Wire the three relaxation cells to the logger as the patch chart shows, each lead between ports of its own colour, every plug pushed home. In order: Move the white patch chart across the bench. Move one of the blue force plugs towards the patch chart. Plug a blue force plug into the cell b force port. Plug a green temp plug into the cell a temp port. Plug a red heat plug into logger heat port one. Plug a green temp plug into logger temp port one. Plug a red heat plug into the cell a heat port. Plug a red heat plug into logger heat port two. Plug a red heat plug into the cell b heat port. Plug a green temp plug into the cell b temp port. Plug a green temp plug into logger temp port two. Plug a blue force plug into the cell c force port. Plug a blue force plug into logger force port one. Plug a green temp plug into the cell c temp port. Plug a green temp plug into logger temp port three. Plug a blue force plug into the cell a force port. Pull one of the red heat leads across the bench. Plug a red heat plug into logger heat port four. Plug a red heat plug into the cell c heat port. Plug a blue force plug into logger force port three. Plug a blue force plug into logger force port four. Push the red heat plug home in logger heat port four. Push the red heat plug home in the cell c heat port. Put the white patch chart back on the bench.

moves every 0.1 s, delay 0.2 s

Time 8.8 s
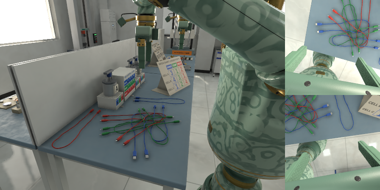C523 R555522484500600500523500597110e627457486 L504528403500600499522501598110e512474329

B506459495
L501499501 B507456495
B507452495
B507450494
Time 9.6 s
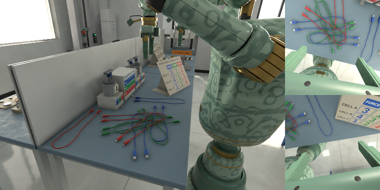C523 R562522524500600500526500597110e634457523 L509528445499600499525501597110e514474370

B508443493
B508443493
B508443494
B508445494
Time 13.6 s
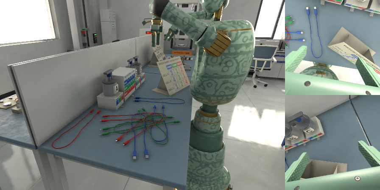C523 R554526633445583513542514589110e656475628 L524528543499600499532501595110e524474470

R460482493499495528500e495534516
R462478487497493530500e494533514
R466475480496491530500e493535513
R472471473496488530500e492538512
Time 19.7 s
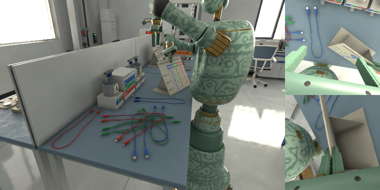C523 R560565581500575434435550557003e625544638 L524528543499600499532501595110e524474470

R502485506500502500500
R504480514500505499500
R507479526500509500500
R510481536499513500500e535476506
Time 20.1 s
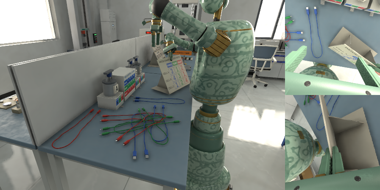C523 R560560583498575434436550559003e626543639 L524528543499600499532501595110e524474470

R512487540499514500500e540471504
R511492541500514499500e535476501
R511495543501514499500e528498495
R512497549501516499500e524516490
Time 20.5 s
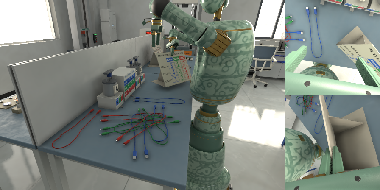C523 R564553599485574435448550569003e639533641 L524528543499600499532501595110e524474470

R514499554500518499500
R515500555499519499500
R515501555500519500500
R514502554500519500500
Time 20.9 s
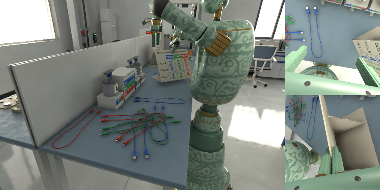C523 R569552620470575441467550580003e650535638 L524528543500600499532501595110e524474470

R514505553500519500500
R513508550499518499500
R512512543499515499500
R508515531500511500500
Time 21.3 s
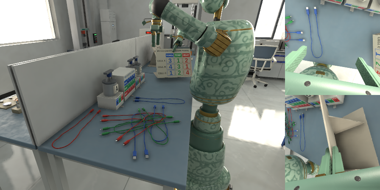C523 R575553644455575452491550586003e656539635 L524528543500600499532501595110e524474470

R505517519500507500500
R503517508
R501514502
R500510500
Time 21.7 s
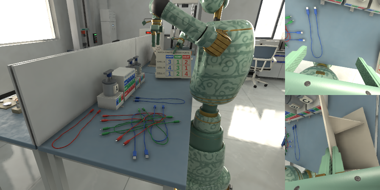C523 R578559656449575458503550587003e658541634 L524528543499600499532501595110e524474470

R500506500
R501504499
hold
R500500499
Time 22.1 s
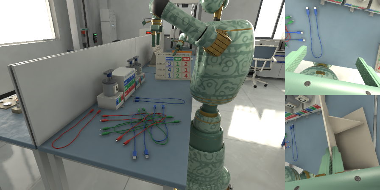C523 R578564657449575458503550587003e658542633 L524528543499600499532501595110e524474470

hold
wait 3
L502500501501499499500
L504501503502498498500
L506502505503497497500e499502499
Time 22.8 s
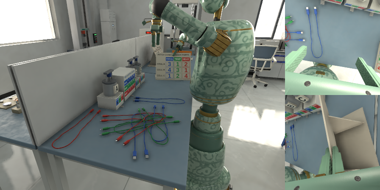C523 R578564656449575458503550586003e658543633 L524528543499600499532501595110e524474470

L509503508505496495500e499502499
L512503510507494493500e497504498
L515503513508492491500e495507497
L518502515509490489500e495507498
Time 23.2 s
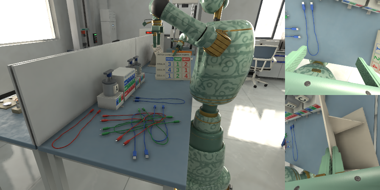C523 R578564656449575458503550586003e658543633 L527529545504600504528495596110e524475470

L522500518509487486500e495508496
L525498520510485483500e495508497
L527495522511483480500e494510496
L529490524510481477500e494510495
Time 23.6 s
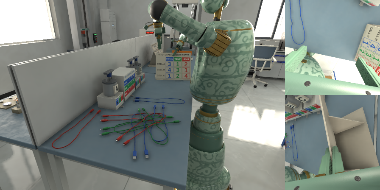C523 R578564656449575458503550586003e658543633 L535530552518597518511479597110e522478469

L529485525509478473500e493513495
L528480526509476469500e492515494
L525474526507474464500e492516494
L521468525505473460500e493514493
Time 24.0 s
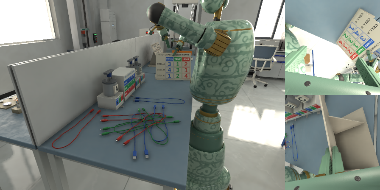C523 R578564656449575458503550586003e658543633 L547527563540583540474468591110e520482468

L515464524503472456500e492518492
L507461523501471452500e492519491
L497460522499471448500e493518492
L486462519497472445500e493520492
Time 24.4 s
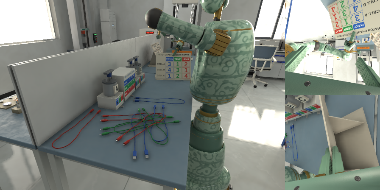C523 R578564656449575458503550586003e658543633 L556514574556550566428491568110e517488465

L476466516495472442500e493521492
L466472512494473439500
L457481508494474437500
L451493504493474437500
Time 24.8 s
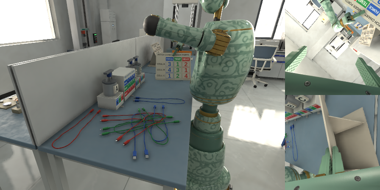C523 R578564656449575458503550586003e658543633 L551498583546510588425558532110e514495462

L447506498493474436500e496520491
L447518492494474437500e497520492
L448530487495473438500e497521491
L452540481495473440500e498520492
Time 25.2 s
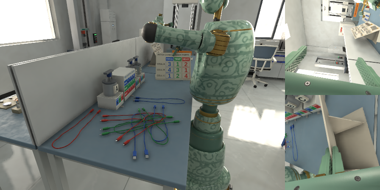C523 R578564656449575458503550586003e658543633 L530495585508493599499600507110e512503459

L459549476495472443500e499518493
L467554470495471446500e499517491
L476557464494470451500e500517492
L484558460493470456500e500516492
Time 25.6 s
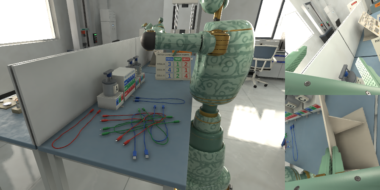C523 R578564656449575458503550586003e658543633 L510511577468512594574565517110e511512455

L492555457493470460500e501514493
L498553455492470465500e501514494
L502547454491471470500e501512494
L506542454490473474500e501512494
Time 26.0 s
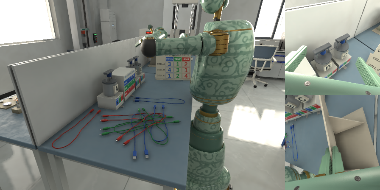C523 R578564656449575458503550586003e658543633 L503536560450548572585510552110e511519451

L508535456490475479500e501511493
L509529458491477483500e502510495
L510524461491479486500e502510495
L509520464491482489500e502509496
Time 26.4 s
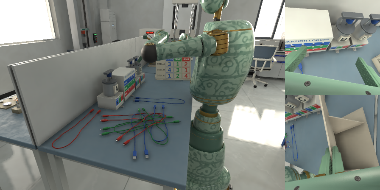C523 R578564656449575458503550586003e658543633 L505554541451575544557489581110e512525447

L508516467492484492500e502508496
L507512471493486494500e502507496
L506509475494488495500e502506497
L505507480495490497500e501505497
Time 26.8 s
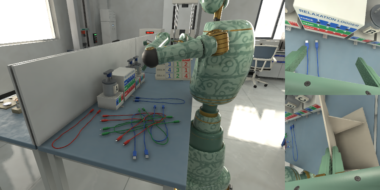C523 R578564656449575458503550586003e658543633 L509563525455587522531492595110e513530445

L504505484496492498500e501504498
L504504487497494498500e501503498
L503503490497496499500e501504499
L502502493498497500500
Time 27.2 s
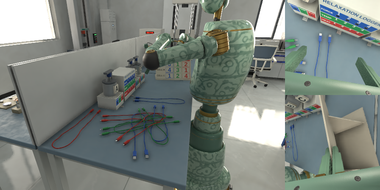C523 R578564656449575458503550586003e658543633 L511566516457590509516497599110e514532443

L501500496
hold
L500500499
hold
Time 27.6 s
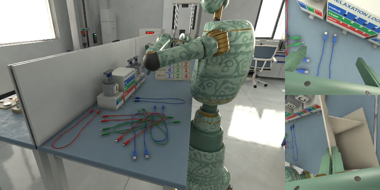C523 R578564656449575458503550586003e658543633 L512567513458590505511500599110e514533443

hold
R501500500501500500540 L497504501500500500460
R501500500501500500540 L493510502500500500460e502508500
R500500500500500500540 L488519504500500499460e504514499
R500499500500500500518 L482528505500500499460
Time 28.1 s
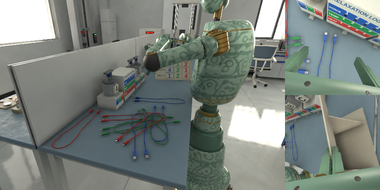C523 R578564656449575459503550587017e658543633 L511568513458591505511500599087e515534442

R502495500 L477535507500500500464
R505491500 L475540508
R510483502 L475541508
R513476502 L477539507e516529504
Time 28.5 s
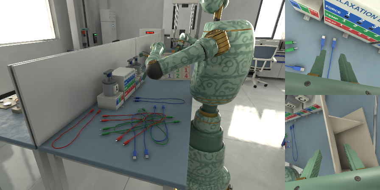C523 R579563656449575459503550587050e658543633 L502582516459591504511501599030e518543442

R510472498 L483534505e513523503
R505471491 L489527503
R495473482 L494518501
R486476474 L498510501
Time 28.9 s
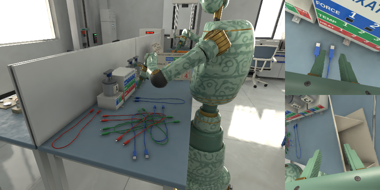C523 R583553656448575459503550587050e660539633 L494598518459591504511501599030e524555444

R481480471 L500505501
R480484473
R485489479
R491493487
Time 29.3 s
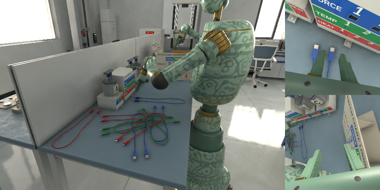C523 R577543645449576459503549587050e658538634 L493602519458591504511501599030e525558445

R496496494
hold
hold
L500503499500499500497
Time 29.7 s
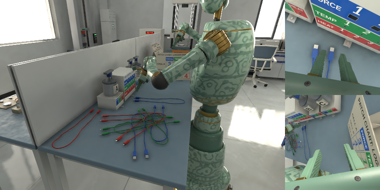C523 R573541641449576459503550587050e656538636 L493602519458591504511500599030e525558445

L501507499500499499500
L502512500500498498500
L502517501500498498500
L502519501500498499500
L502519500500498499500
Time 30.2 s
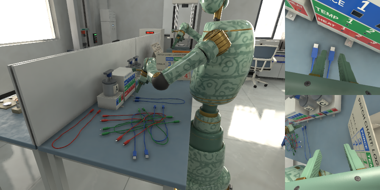C523 R573541641449575459503550587050e656538635 L493605519460591503509500600027e526559445

L501517500
L500515499
L501512499
L501509500
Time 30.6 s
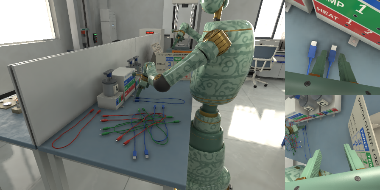C523 R573541641449575459503550587050e656538635 L494613519461592502507500600027e528562446

L500505500
L500502500
L500501500
hold
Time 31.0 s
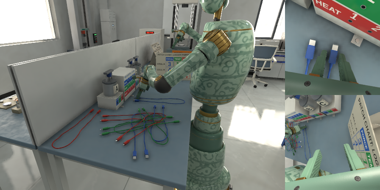C523 R573541641449575459503550587050e656538635 L494617519461592503507500600027e529563446

hold
L500500500500500499473
hold
hold
hold
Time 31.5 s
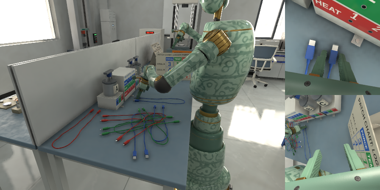C523 R573541641449575459503550587050e656538635 L494618519462592502507500600015e529563446

hold
hold
L500495500
L501489500
L502481500
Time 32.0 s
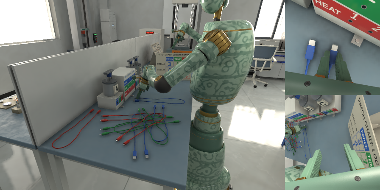C523 R573541641449575459503550587050e656538635 L494617519462592502507500600014e529563447

L505477502500502500500
L512482507500505500500
L519489512500508500500
L525494516499510500500
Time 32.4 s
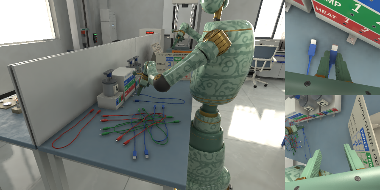C523 R573541641449575458503550587050e656538635 L495609520462592504509500600014e528561446

L529498518499511499500
L531500518500512499500
L531500518500512499500
L530500518500512499500e502502511
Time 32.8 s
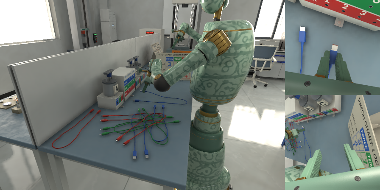C523 R573541641449575458503550587050e656538635 L506607527463593509524501597014e528562449

L530500518500512499500
L530500518500512499500
L531500518500512499500
L531500518500512499500
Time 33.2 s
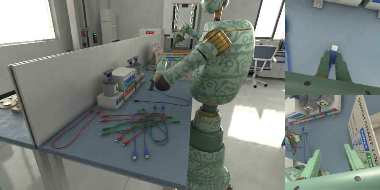C523 R573541641449575459503550587050e656538635 L520607535466593515542500591014e530564454

L531500518500512499500
L530499518500512499500
L530499518500512499500
L531500518499512500500
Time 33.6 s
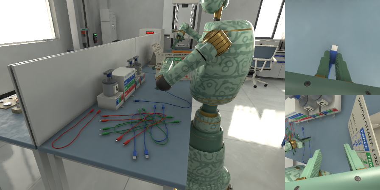C523 R573541641449575459503550587050e656538635 L533608543471593521557500582014e532566461

L531500518499512500500
L530500518500512499500
L530500517500512499500
L529501516500512499500
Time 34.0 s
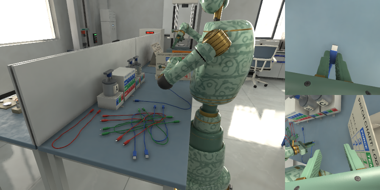C523 R573541641449575459503550587050e656538635 L546607551475594525571500570014e535567469

L527503515500511499500
L520510512500508500500
L512516507500504500500
L506519503500502500500
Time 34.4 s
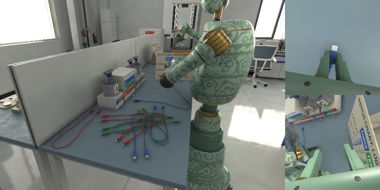C523 R573541641449575459503550587050e656538635 L558609558481594528582500557014e539568477

L502517500
L500512499
L500505500
L500502500
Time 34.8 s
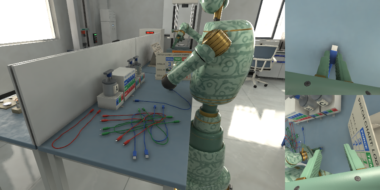C523 R573541641449575459503550587050e656538635 L560617560481594528584500555014e542570478

hold
hold
L500500499500500500516
hold
hold
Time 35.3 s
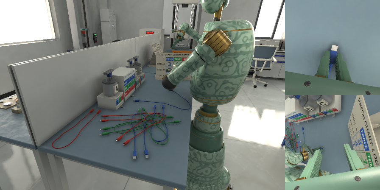C523 R573541641449575459503550587050e656538635 L560617560481594529584500555014e542571477

hold
L500498499
L501495498
L503490496
L504483493e495495499
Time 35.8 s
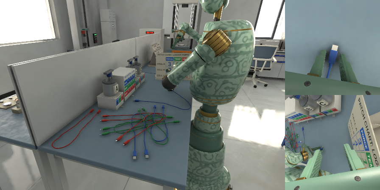C523 R573541641449575458503550587050e656538635 L560617559481594528584500555030e542571477

L499480489500498500500e492494496
L492481485500495500500
R500500499 L482485480500492500500
L470489476501489501500
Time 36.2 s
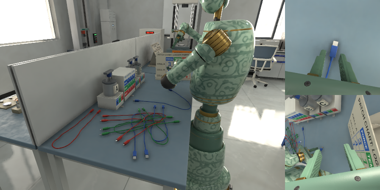C523 R573541641449575458503550587050e656538635 L561611557481594529583500556030e540569476

L462493473501486501500
L458495471501485501500
L458496471501485501500
L457497470500484501500
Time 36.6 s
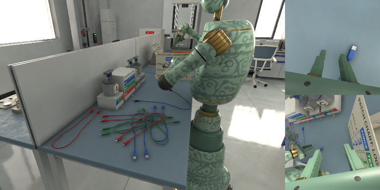C523 R573541641449575458503550587050e656538635 L549606547476593526573500568030e535568466

L457497470500484502500
L457496470500485502500
L457496470501485502500
L457496470501485502500
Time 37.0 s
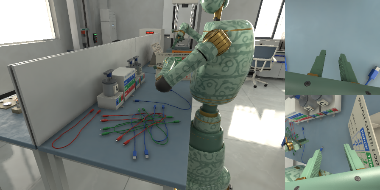C523 R573541641449575458503550587050e656538635 L530604534469593521555500583030e531565453

L457496470500485502500
L457496471500484501500
L459498472500485501500
L462500473500486502500
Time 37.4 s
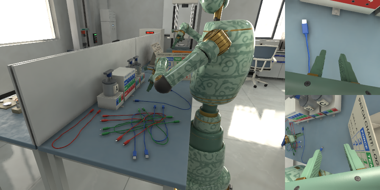C523 R573541641449575458503550587050e656538635 L512603521463592514535500594030e528561441

L470503477500489502500
L478506483500492501500
L487508490500495501500
L494507496
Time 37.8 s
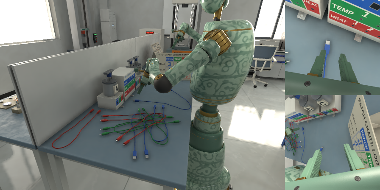C523 R573541641449575458503550587050e656538635 L495603509459591506515500599030e528558434

L498505499
hold
hold
hold
